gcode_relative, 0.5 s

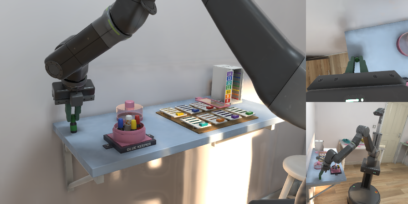R 594 -455 53, 17 -38 -91, -91 -41 1, 14. Camera 400 375 333, -6 -96 -27, -100 6 1

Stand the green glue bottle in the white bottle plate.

G91 G1 X-35.9 Y12.0 Z24.8 A0.5 B0.0 C0.8 S0.0
